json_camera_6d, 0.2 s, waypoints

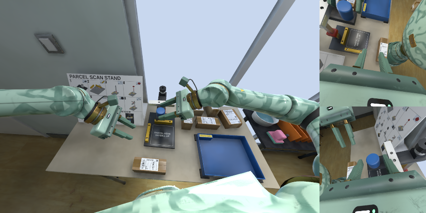R 13 19 447, -83 30 47, 9 -77 64, 58. L -112 95 407, 64 53 56, -9 77 -63, 35. Base. Head -12 49. Camera 592, 0 -65 -76
{"right": {"position": [0.013, 0.019, 0.447], "rotation": [-0.552, -0.571, -0.608, 0.090, -0.765, 0.637], "gripper": 0.058}, "left": {"position": [-0.112, 0.095, 0.407], "rotation": [0.765, -0.351, -0.540, -0.092, 0.770, -0.631], "gripper": 0.035}, "base": [0.000, 0.000, 0.000], "head": [-0.203, 0.864]}

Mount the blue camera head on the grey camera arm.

{"right": {"position": [0.023, 0.011, 0.435], "rotation": [-0.551, -0.571, -0.608, 0.089, -0.766, 0.637], "gripper": 0.058}, "left": {"position": [-0.112, 0.095, 0.407], "rotation": [0.765, -0.351, -0.540, -0.092, 0.770, -0.631], "gripper": 0.036}, "base": [0.000, 0.000, 0.000], "head": [-0.203, 0.864]}
